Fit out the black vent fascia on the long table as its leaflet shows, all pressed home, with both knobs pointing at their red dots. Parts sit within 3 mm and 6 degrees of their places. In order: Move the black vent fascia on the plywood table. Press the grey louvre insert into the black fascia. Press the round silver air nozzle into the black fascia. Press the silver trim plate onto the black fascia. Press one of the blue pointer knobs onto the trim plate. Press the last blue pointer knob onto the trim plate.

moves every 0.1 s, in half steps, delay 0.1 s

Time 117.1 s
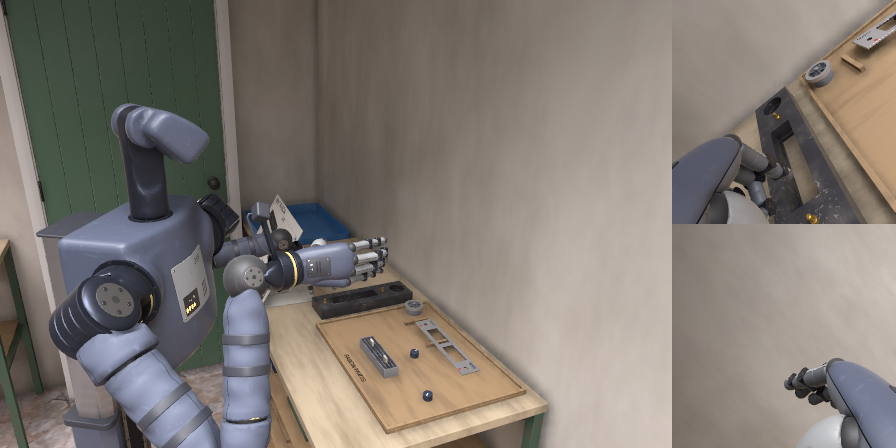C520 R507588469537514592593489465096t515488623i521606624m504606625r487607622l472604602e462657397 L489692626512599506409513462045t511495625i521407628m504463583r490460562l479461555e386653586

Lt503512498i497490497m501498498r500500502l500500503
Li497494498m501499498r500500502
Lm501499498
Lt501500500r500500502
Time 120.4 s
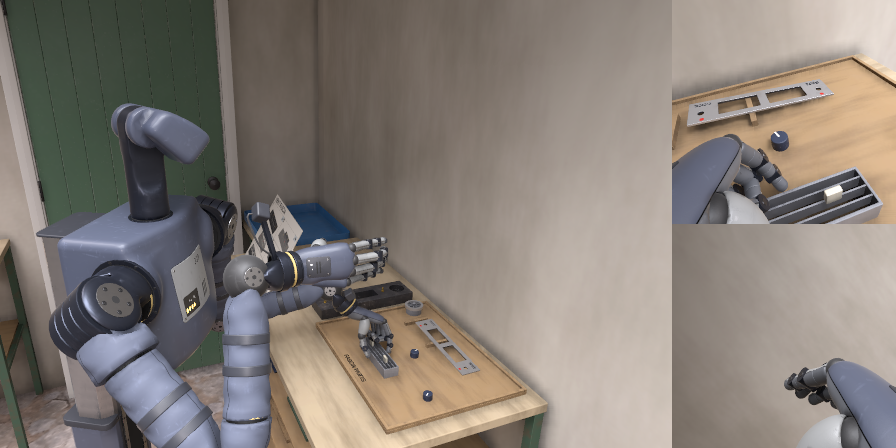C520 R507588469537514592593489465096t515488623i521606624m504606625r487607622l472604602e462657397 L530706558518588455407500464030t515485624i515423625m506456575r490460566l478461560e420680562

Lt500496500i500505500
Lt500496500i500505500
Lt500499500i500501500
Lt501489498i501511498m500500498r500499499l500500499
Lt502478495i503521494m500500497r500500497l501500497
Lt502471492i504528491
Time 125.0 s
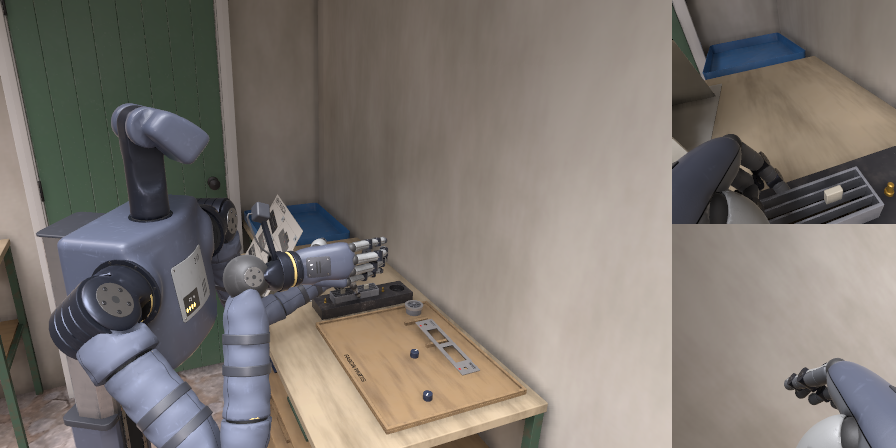C520 R507588469537514592593489465096t515488623i521606624m504606625r487607622l472604602e462657397 L515700638542587527538511408024t515481624i515429625m507455563r490457555l478458550e440681557

L497504503486500495500
L496506507486500495500
L497508506490500496500
L499510501
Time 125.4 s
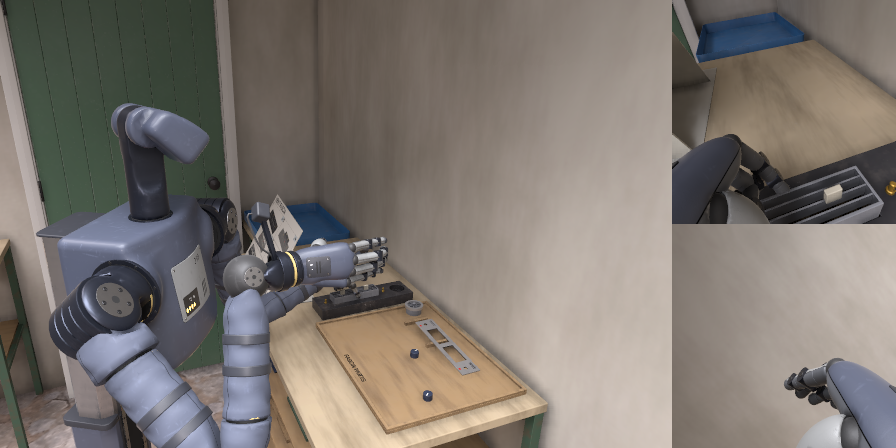C520 R507588469537514592593489465096t515488623i521606624m504606625r487607622l472604602e462657397 L515701638545587519539500408024t515481624i515429625m507455563r490457555l478458550e440680558

L497510500
L497510500
hold
Lt501484497i502514497
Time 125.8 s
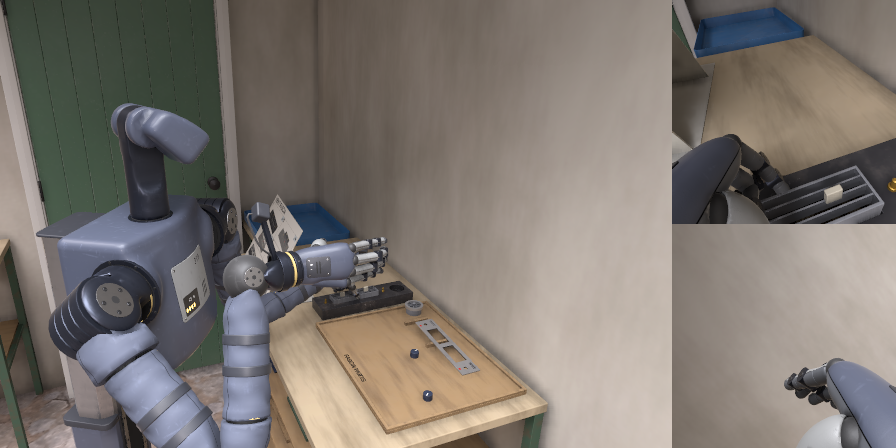C520 R507588469537514592593489465096t515488623i521606624m504606625r487607622l472604602e462657397 L515703638546587519539500408024t515481624i515429625m507455563r490457555l478458550e440680558

Lt500481496i502517496l500501501
Lt500478495i502520494
Lt501476494i503522493
Lt500488498i501511498
Lt501500500i500499500l500499499
Lt500502500i500498500
Lt500503500i500497500
L500500497t500503500i500496500
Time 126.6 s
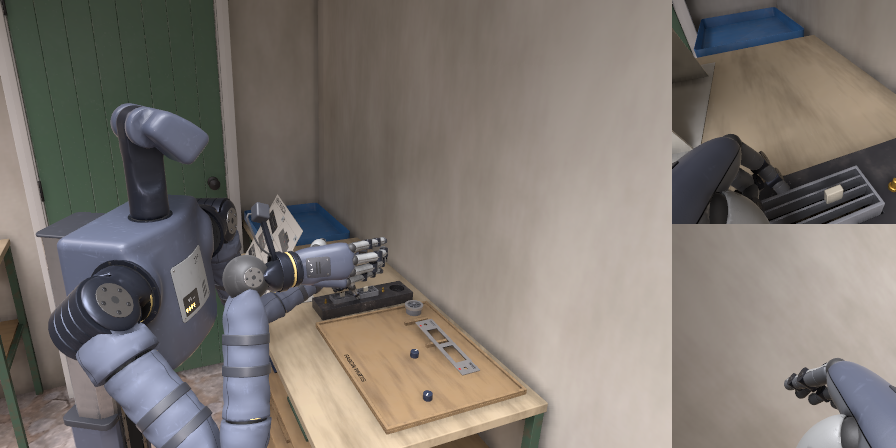C520 R507588469537514592593489465096t515488623i521606624m504606625r487607622l472604602e462657397 L515703638546587519539499408026t516483624i515428625m507455563r490457555l477458550e439680558

L503494491499500501500t500506500i500492500m500501503r500501502l501500501
L512492476499500504500i500491500m500501506r500502506l501503503
L520496456499500507500t500501500i500495500m500500507r500501505l501503506
L517504456499500507500t499499500m500500506r500503505l501502506
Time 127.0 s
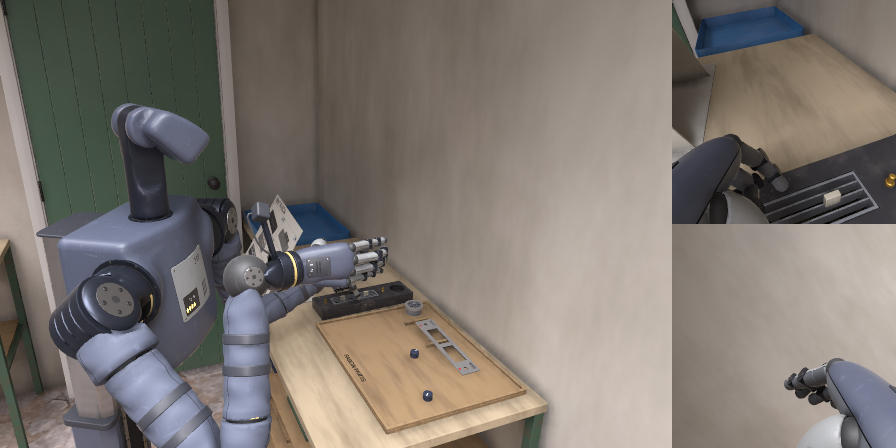C520 R507588469537514592593489465096t515488623i521606624m504606625r487607622l472604602e462657397 L516702636545588518539499408034t516488624i515421625m507456565r490458557l478458551e441680557

L508508477m499500506r500501505l501501505
L501514496r500501505l501500504
L500516503i500501500l500500502
L499514501m500500501l500500501
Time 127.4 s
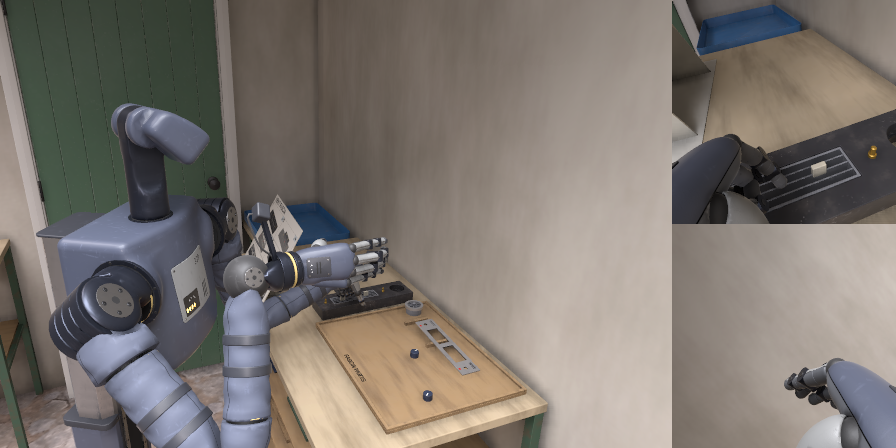C520 R507588469537514592593489465096t515488623i521606624m504606625r487607622l472604602e462657397 L518704630542589518539500408034t515487624i515419625m506456573r490460564l479461558e442681554

hold
Li499499501
Li498499501
hold
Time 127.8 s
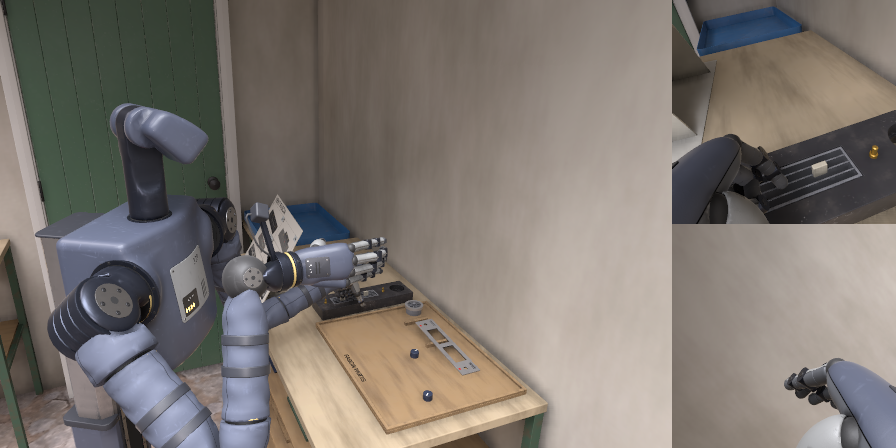C520 R506588469537514592593489465096t515488623i521606624m504606625r487607622l472604602e462657397 L518704630542589519539501408034t515487624i516420625m506456574r490460566l478461559e442681554

L503496500t500508500i498490500
L507466498497502500500t500514500i498481499
L524432498504502498500i498481498e522492515
L549410492513504495500i500493499e539486517
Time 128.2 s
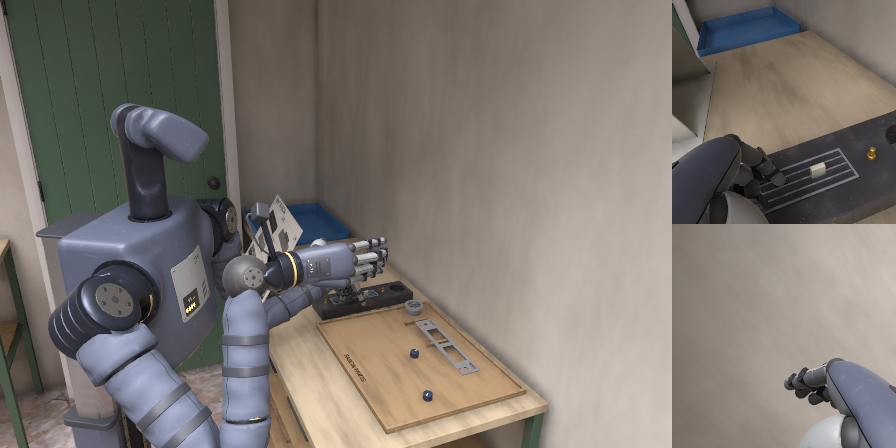C520 R507588469537514592593489465096t515488623i521606624m504606625r487607622l472604602e462657397 L519701630542589518538501408044t515493624i514411626m506456574r490460566l478461559e443681554

L579426484518506492500i501502500e553482509
L606464482520506491500e562480501
L620494481513506493500e572474500
L624500483497510494500e582462504
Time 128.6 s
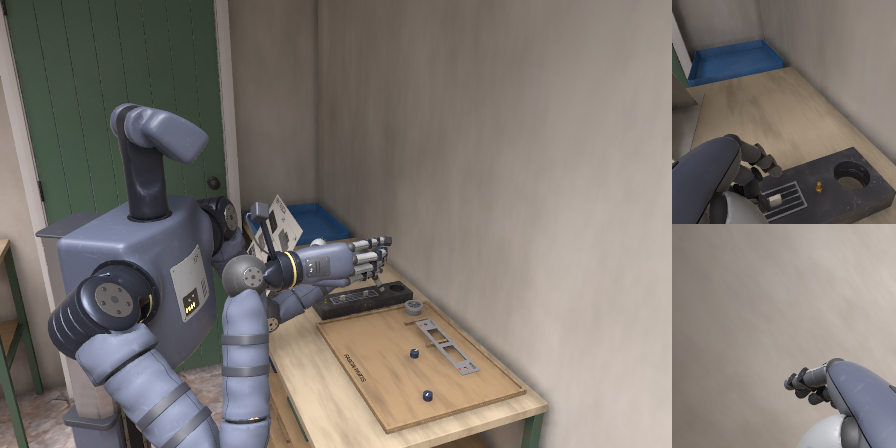C520 R506588469537514592593489465096t515488623i521606624m504606625r487607622l472604602e462657397 L535686627547584527535510407055t515501624i514405625m506456574r490460566l478461559e454677556

L610514486489514495500
L583540491486514495500
L554552493487510496500
L530544495491506497500
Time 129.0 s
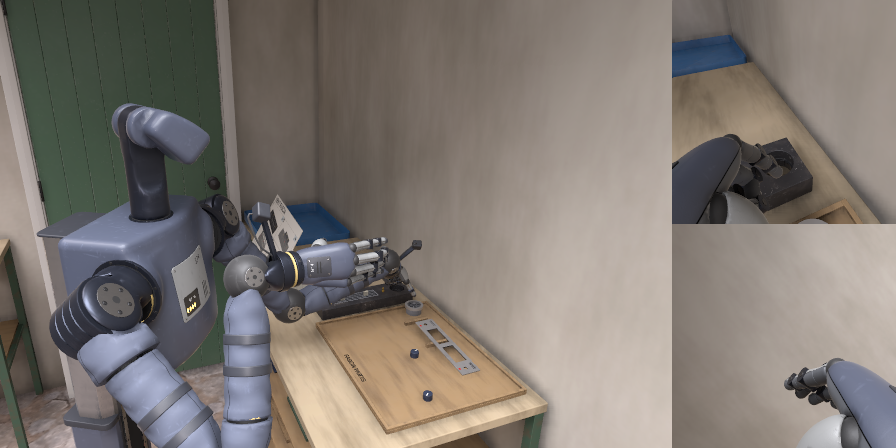C520 R507588469537514592593489465096t515488623i521606624m504606625r487607622l472604602e462657397 L559691625551584518527504404055t515501624i515406625m506456574r490460566l479461559e469669558

L513530498
hold
L499502499
L499500499
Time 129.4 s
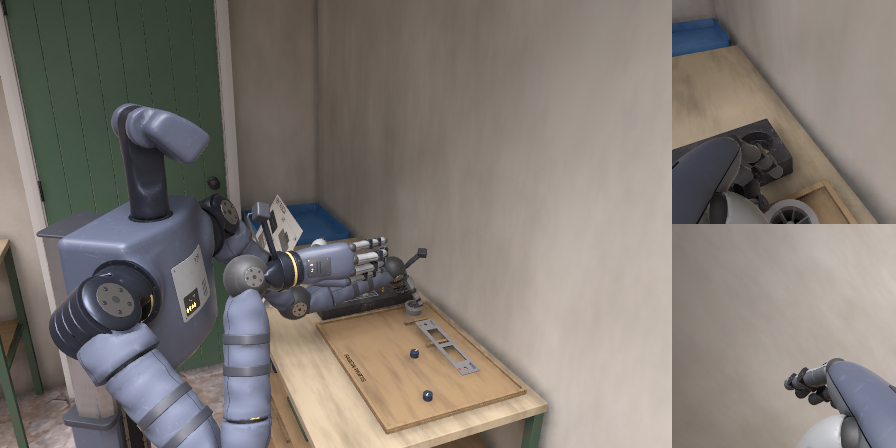C520 R507588469537514592593489465096t515488623i521606624m504606625r487607622l472604602e462657397 L563697624553584514525500403055t515501624i515406625m506456574r490460566l479461559e472668558

hold
L500508500t500494500i500506500
L500520500
L499528499i500506500
